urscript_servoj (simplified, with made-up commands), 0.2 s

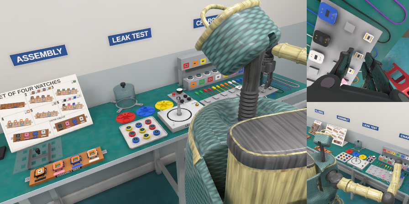R joints 100 71 90 101 95 99 -89, 699 -493 842, -1 0 -100, -87 -49 1, 34. Torso joints 415. Base. Camera -403 282 1459, 87 -7 -49, -14 -98 -11
servoj([1.7427, 1.2321, 1.5740, 1.7562, 1.6582, 1.7333, -1.5552])
rq_move(178)
set_torso([0.415])
set_base([0.000, 0.000, 0.0000])

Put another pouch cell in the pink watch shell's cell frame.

servoj([1.7426, 1.2443, 1.5521, 1.6892, 1.6355, 1.7196, -1.5147])
